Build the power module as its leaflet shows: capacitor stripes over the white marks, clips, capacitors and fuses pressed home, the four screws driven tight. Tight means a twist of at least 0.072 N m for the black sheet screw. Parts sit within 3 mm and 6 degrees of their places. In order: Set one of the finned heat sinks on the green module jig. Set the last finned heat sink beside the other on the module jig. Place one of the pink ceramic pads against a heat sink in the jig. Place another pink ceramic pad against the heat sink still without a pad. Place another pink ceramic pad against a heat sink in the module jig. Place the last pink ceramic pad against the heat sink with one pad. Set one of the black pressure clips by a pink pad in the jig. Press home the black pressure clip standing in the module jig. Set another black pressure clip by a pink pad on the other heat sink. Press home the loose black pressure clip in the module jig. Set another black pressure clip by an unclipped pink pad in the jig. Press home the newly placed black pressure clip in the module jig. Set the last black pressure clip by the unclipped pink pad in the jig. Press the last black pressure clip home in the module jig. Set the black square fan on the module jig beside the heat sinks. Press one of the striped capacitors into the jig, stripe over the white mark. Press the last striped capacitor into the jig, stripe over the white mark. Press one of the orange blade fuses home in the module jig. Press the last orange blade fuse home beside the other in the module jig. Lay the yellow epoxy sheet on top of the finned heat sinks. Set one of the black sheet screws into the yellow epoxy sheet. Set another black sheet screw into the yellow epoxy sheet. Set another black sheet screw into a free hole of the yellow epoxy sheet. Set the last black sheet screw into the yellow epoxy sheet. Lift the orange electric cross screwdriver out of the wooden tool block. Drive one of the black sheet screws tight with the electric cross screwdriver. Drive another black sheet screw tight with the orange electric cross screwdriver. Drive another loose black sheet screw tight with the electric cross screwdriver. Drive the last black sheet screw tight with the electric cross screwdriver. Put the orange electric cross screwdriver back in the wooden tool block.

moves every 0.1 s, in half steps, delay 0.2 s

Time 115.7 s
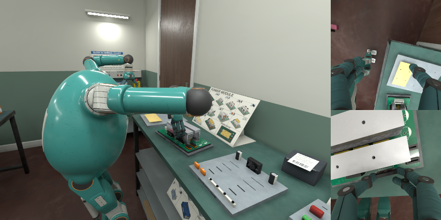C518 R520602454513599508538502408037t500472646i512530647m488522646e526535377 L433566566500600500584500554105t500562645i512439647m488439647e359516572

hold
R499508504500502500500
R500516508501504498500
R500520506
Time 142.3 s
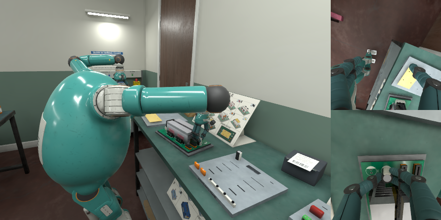C518 R551607451498600497418497443014t500485644i512515646m488516646e542533380 L420566553500600500574500567105t500562645i512439647m488439647e346515547

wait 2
Rt500511496i500491497m500490497
Rt500499500i500499500m500499500
Rt500498500i500501500m500501500
Rt500497500i500502500m500503500
Rt500497500i500503500m500503500
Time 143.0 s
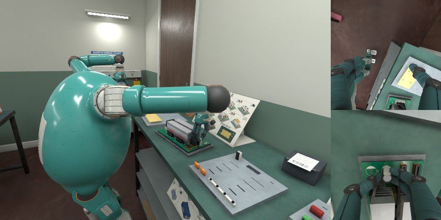C518 R551606450498600497418497443016t500484645i512516647m488517647e542533380 L420565553500600500574500567105t500562645i512439647m488439647e346515547

Rt500498500
Rt500499500i500502500
Rt500501500
Rt500501500i500501500m500501500
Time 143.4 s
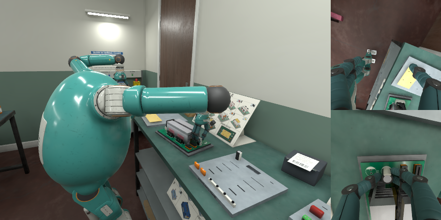C518 R551607451498600497418497443023t500480645i512519647m488520647e542533380 L420565554500600500574500567105t500562645i512439647m488439647e346515547

Rt500499501
R500490500i500501500
R501472498
R508462493500498500500t500499500
R516464486500492500500t500499500
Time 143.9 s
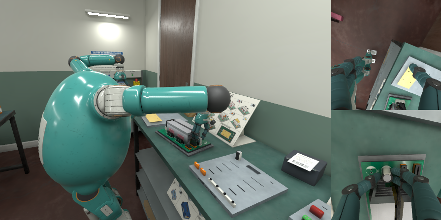C518 R551605451498600497418497443024t500480646i512520647m488521647e542533380 L420565554500600500574500567105t500562645i512439647m488439647e346515547

R532474476500482500500
R546488465500472500500
R561500452503462499500e493494468
R576504441503452499500
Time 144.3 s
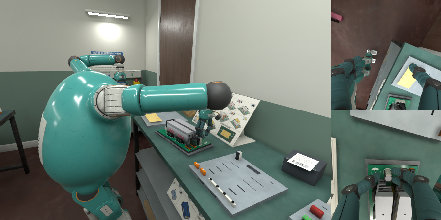C518 R557598446499600497424497435025t500479646i512521647m488521647e541529377 L420565554500600500574500567105t500562645i512439647m488439647e346515547

R586502433503446499500
R590502430503442499500
R585502435503444499500
R576502441501452498500
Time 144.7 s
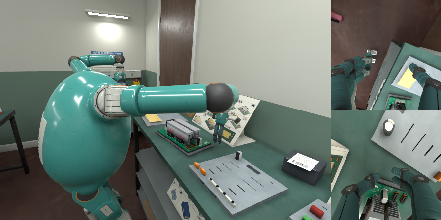C518 R574599433499600498453498412025t500479646i512521647m488521647e539529369 L420565554500600500574500567105t500562645i512439647m488439647e346515547

R561502452501460498500
R546500465501470498500
R528500478500480500500
R511502492
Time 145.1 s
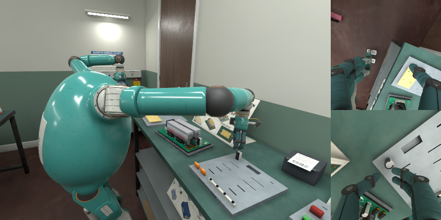C518 R589599421500600499485499401025t500479646i512521647m488521647e539531366 L420565554500600500574500567105t500562645i512439647m488439647e346515547

hold
hold
R500500500
R500508500t500497500i500502500m500502500
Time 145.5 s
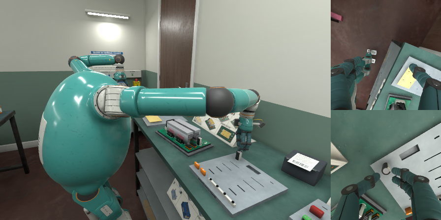C518 R591599419500600499492499400025t500479646i512521647m488521647e539532367 L420565554500600500574500567105t500562645i512439647m488439647e346515547

R500522500501500498500
R499530502
R501528503501502498500
R502524501
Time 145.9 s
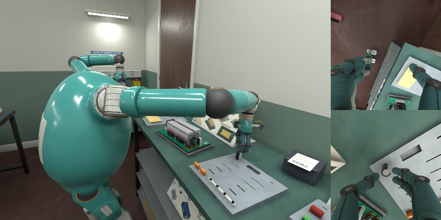C518 R591602419500600499491499400029t500476646i512522647m488523647e539533367 L420565554500600500574500567105t500562645i512439647m488439647e346515547

R500520500
R500512500
R500506500
hold
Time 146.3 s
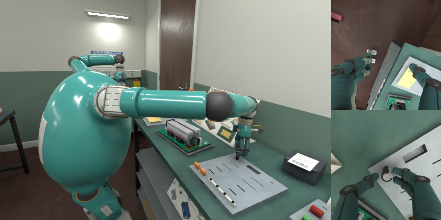C518 R592607419501600499491499400030t500476646i512523647m488523647e539535367 L420565554500600500574500567105t500562645i512439647m488439647e346515547

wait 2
Rt500505500i500494500m500493500
hold
Rt500505500
Rt500505500i500494500m500494499
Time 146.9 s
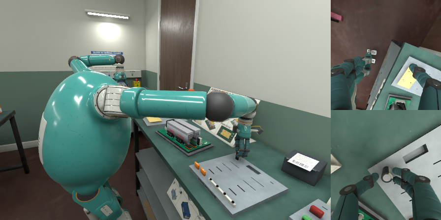C518 R592608419501600499491499400029t500476646i512522647m488522647e539535367 L420565554500600500574500567105t500562645i512439647m488439647e346515547

Rt500505500
Rt500506498i500495498m500494498
Rt500516493i500488495m500487495
Rt500523488i500482492m500481492
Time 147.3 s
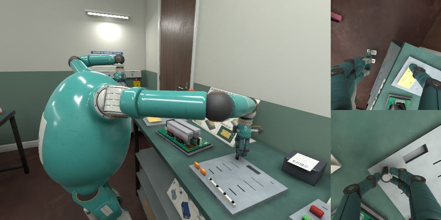C518 R592608419501600499491499400018t500481646i512516647m488516647e539535367 L420565554500600500574500567105t500562645i512439647m488439647e346515547

R500488500t500520490i500485493m500483493
R497468501t500519491i500484494m500482493
R490458511501498498500
R480462523500496500500t500519491i500484493m500481492e498476504
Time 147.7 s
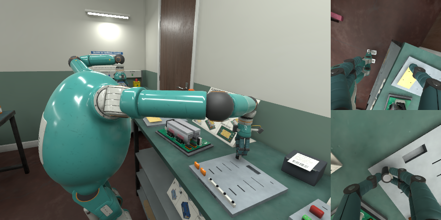C518 R592606419501600499491499400015t500484645i512515646m488516647e539535367 L420565554500600500574500567105t500562645i512439647m488439647e346515547

R465472539499494502500
R451484559500492500500
R434494575499490502500
R423492589499488502500
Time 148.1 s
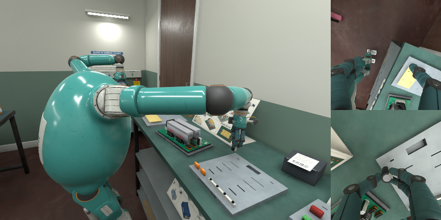C518 R586598426501600500494500400015t500484645i512515646m488515647e539530367 L420565554500600500574500567105t500562645i512439647m488439647e346515547

R422492591499486502500
R427492585499486502500
R439496570501490503500
R451500554502492501500
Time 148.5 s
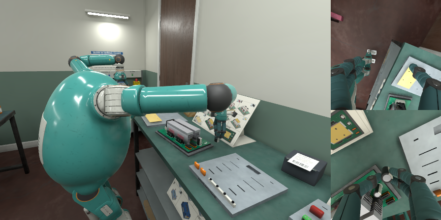C518 R570597445501600499504499400015t500484645i512515646m488515647e541530375 L420565554500600500574500567105t500562645i512439647m488439647e346515547

R467510535e503500526
R483524521500498500500
R492526512
R496514503
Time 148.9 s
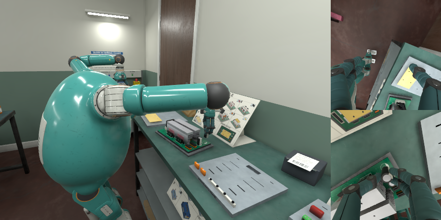C518 R561597455501600499509499400015t500484645i512515646m488515647e542531383 L420566554500600500574500567105t500562645i512439647m488439647e346515547

hold
R500500500
hold
R500506500497500501500
R501514498495502502500
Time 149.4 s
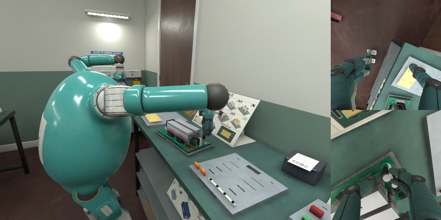C518 R559601456501600499509499400015t500484645i512515646m488515647e542532385 L420565554500600500574500567105t500562645i512439647m488439647e346515547

R500518500495502502500
R500514500
R500510500497500501500
R500510500
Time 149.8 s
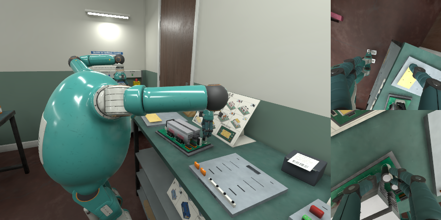C518 R559603456499600496508497400015t500484645i512515646m488515647e542533387 L420565554500600500574500567105t500562645i512439647m488439647e346515547

R500512500500500500500
R500512500
R500514500
R500518500t500521491i500483493m500481492
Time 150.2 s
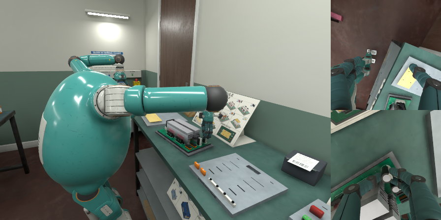C518 R559605456499600495508496400015t500484645i512514646m488515647e542534387 L420565554500600500574500567105t500562645i512439647m488439647e346515547

R501522498t500521490
R501524498t500522490m500480492
R501520498
Rt500523490i500482493
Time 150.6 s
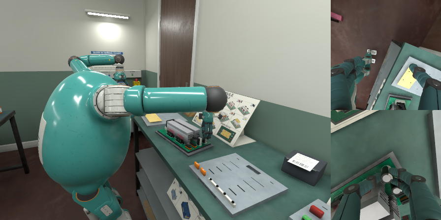C518 R559606457499600496508496400014t500483645i512514646m488515646e542535388 L420566553500600500574500567105t500562645i512439647m488439647e346515547

R501514498
R501508498
R501506498
R501506498
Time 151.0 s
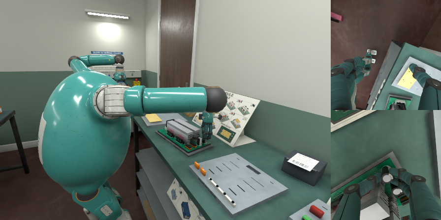C518 R559607457499600496508496400014t500484644i512514646m488515646e542535387 L420566553500600500574500567105t500562645i512439647m488439647e346515547

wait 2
Rt500511496i500491497m500490497
Rt500500499i500499500m500499500
R501506498t500499500i500501500m500501500
Rt500498500i500503500m500503500
Rt500497500i500503500m500503500
R500504500t500498500i500503500
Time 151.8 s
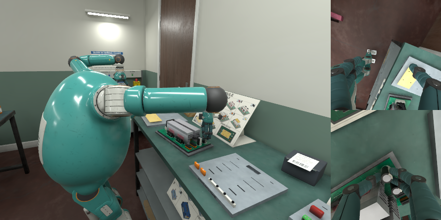C518 R559607456499600496508496400017t500482645i512515646m488516647e542535387 L420565553500600500574500567105t500562645i512439647m488439647e346515547

hold
Ri500502500m500502500
hold
Rt500499500
R500488500i500501500
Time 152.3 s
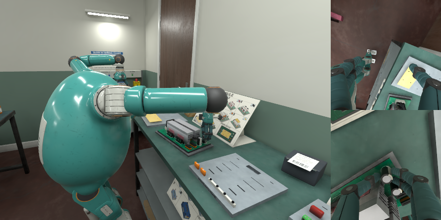C518 R559607456499600496508496400023t500479645i512519646m488520647e542535387 L420565554500600500574500567105t500562645i512439647m488439647e346515547

R500468500
R500448496
R496436489
R493446472500508500500
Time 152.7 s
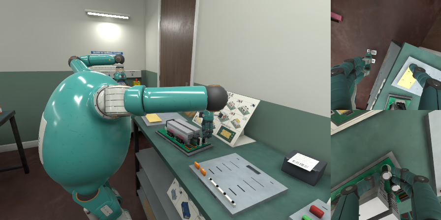C518 R560602456499600496508496400025t500479645i512520646m488521647e542534387 L420565554500600500574500567105t500562645i512439647m488439647e346515547

R488470452500524500500
R481496426500540500500
R476512404501554498500
R472520388501564498500e466482392
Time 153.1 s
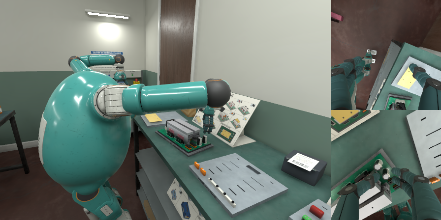C518 R557593448499600496496496400025t500478645i512520646m488521647e541528380 L420566554500600500574500567105t500562645i512439647m488439647e346515547

R469522380501568498500e454478389
R467524377500570500500
R466526374500570500500
R470520383501566498500
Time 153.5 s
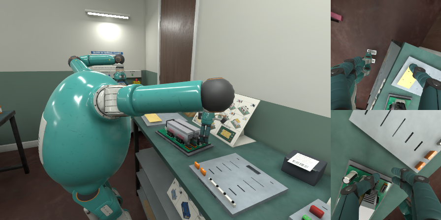C518 R552596427500600498455498411025t500478645i512520646m488521647e534524356 L420565554500600500574500567105t500562645i512439647m488439647e346515547

R471520395500560500500
R478518413500550500500
R484512437500538500500
R491508460500524500500
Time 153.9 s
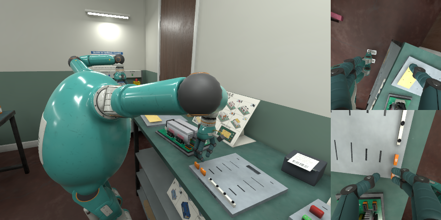C518 R544602398500600499415500448025t500478645i512520646m488521647e518520335 L420565553500600500574500567105t500562645i512439647m488439647e346515547

R495504482
R499500497500502500500
hold
R500500500
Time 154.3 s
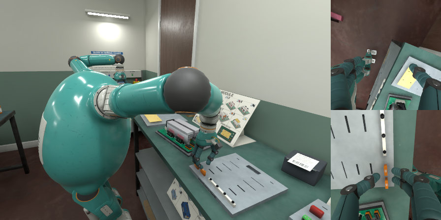C518 R542603391501600499408500461025t500478645i512520646m488521647e510517329 L420565554500600500574500567105t500562645i512439647m488439647e346515547

R500508500m500498499
R500522500t500506499i500495499m500493498
R502530501t500502501i500497500m500497500
R502530501t500505499i500495499m500495499
R500526500503500499500t500514494i500488496m500489496
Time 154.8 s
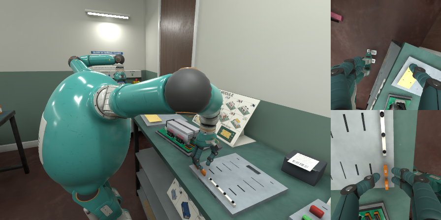C518 R542605391501600499408500461023t500479645i512520646m488519646e511517330 L420565554500600500574500567105t500562645i512439647m488439647e346515547

R500520500t500503499i500498499m500498499
R500512500t500497502i500502501m500503501
Rt500492504i500506503m500507503
hold
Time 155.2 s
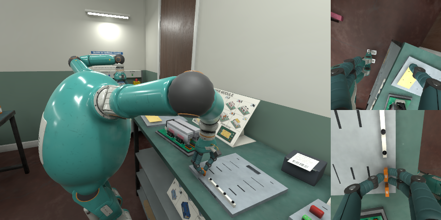C518 R542611391501600500408501461005t500489642i512511644m488511644e513519331 L420565554500600500574500567105t500562645i512439647m488439647e346515547

Rt500498501m500502501
hold
Rt500506500i500494500m500494500
hold
Rt500506500i500494500m500494500
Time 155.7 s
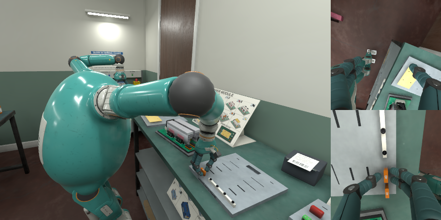C518 R542612391501600500408501461019t500481646i512517647m488517647e513519331 L420565554500600500574500567105t500562645i512439647m488439647e346515547

Rt500506500i500494500m500494500
Rt500506500i500494500m500494500
Rt500502499i500498499m500498499
Rt500512494i500490495m500491495
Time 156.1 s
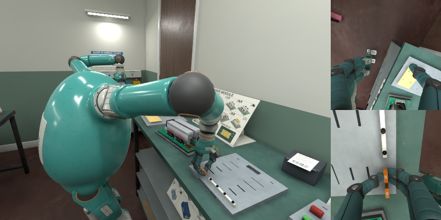C518 R542612391501600500408501461007t500488646i512511647m488511647e513519331 L420565554500600500574500567105t500562645i512439647m488439647e346515547

Rt500522487i500482491m500483491
Rt500530481i500476487m500477487
Rt500528482i500477488m500477488
R502488501
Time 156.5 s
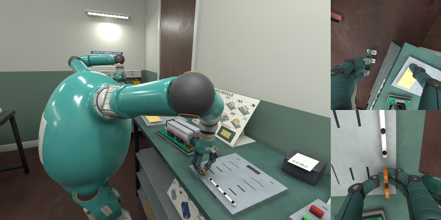C518 R542612391501600500408501461003t500490645i512509647m488510646e513519331 L420565554500600500574500567105t500562645i512439647m488439647e346515547

R502468501t500527483
R501448503
R500436509
R499442524499498502500
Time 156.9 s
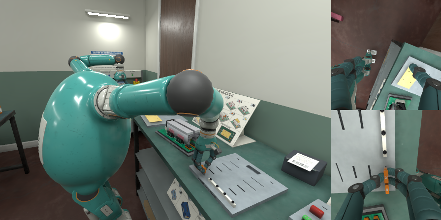C518 R543607391501600500408501461002t500491645i512509647m488509646e512518330 L420565554500600500574500567105t500562645i512439647m488439647e346515547

R499460544499494502500
R500480569498492504500
R499494593498490504500e571522564
R499502611498488504500e582524587
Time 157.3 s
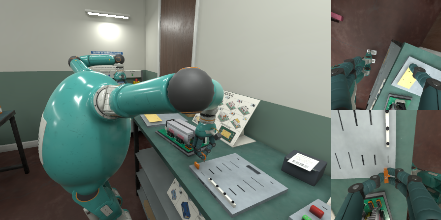C518 R542596398500600500409500459002t500491645i512509647m488509646e512517331 L420565553500600500574500567105t500562645i512439647m488439647e346515547

R498502622498488504500
R497502619498488504500
R498500608498490504500
R498504590498492504500
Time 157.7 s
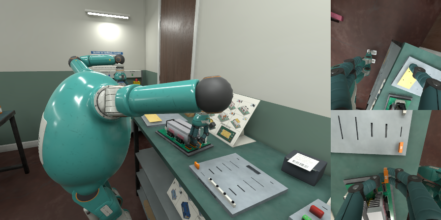C518 R542596424497600498413497451002t500491645i512509647m488509646e529522349 L420566554500600500574500567105t500562645i512439647m488439647e346515547

R500506569499492502500
R500516547
R498528526
R499528511
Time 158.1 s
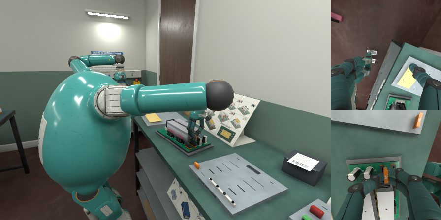C518 R542597441495600496416494446002t500491645i512509647m488509646e539527369 L420565554500600500574500567105t500562645i512439647m488439647e346515547

R501514503
Rt500527484i500476487
hold
hold
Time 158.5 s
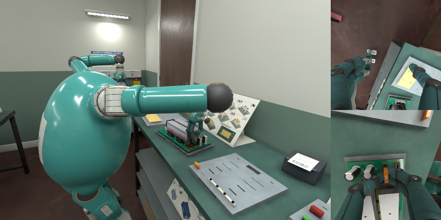C518 R542602444495600496416494445002t500491645i512509647m488509646e540530373 L420565554500600500574500567105t500562645i512439647m488439647e346515547

R499504502500498500500
R498506504
R499508502
R500510500
R500510500
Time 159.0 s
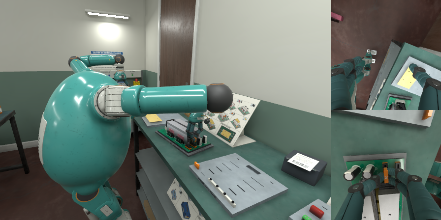C518 R541602445495600497417494445002t500491645i512509647m488509646e540530373 L420565554500600500574500567105t500562645i512439647m488439647e346515547

R500510500
R500510500
R500512500
R500514500
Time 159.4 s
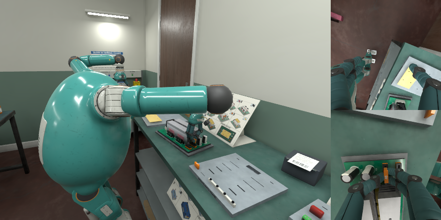C518 R541604445495600496417494445002t500491645i512509647m488509646e540531373 L420565554500600500574500567105t500562645i512439647m488439647e346515547

R500516500
R500516500
R500518500
R501522498500500500500
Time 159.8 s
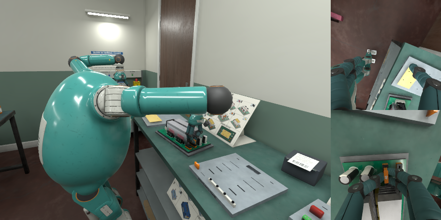C518 R541606445496600497417494445002t500491645i512509646m488509646e541532373 L420565553500600500574500567105t500562645i512439647m488439647e346515547

R501524498
hold
hold
R500510500e500496504
R500506500t500527483i500477488
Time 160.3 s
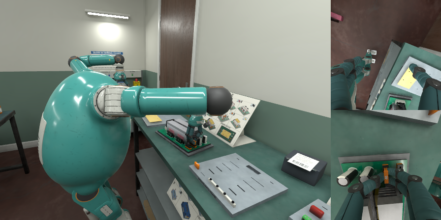C518 R541607445496600497417495445001t500491644i512509646m488509646e541533373 L420566553500600500574500567105t500562645i512439647m488439647e346515547

R500506500
hold
hold
Rt500514493i500488495m500488495
R500504500t500500501i500499500m500499500
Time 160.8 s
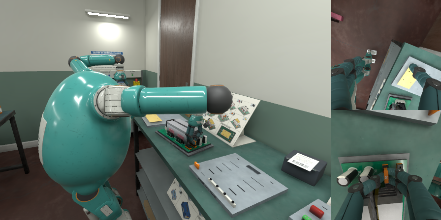C518 R541607445496600497417495445002t500491644i512509646m488509646e541532374 L420565553500600500574500567105t500562645i512439647m488439647e346515547

Rt500498500i500501500m500501500
Rt500497500i500502500m500502500
Rt500497499i500503499m500503499
Ri500502500m500502500
Ri500502500m500502500
hold
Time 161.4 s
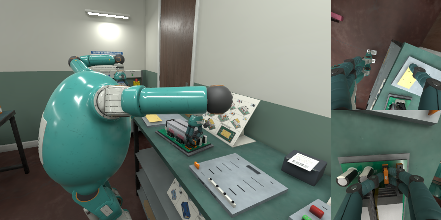C518 R541607445496600497417495445007t500488644i512512646m488512646e541532374 L420565554500600500574500567105t500562645i512439647m488439647e346515547

Rt500498501
R500502500
R500498500t500497501
R500490500
R499480497
R497472492
R497474479500502500500
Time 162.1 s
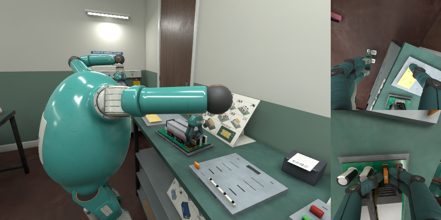C518 R541606445496600497417495445011t500486645i512514647m488514646e540531373 L420565554500600500574500567105t500562645i512439647m488439647e346515547

R497484465500504500500i500501500
R497494447501506498500m500501500
R497502429501508498500t500499501
R494506412501512498500
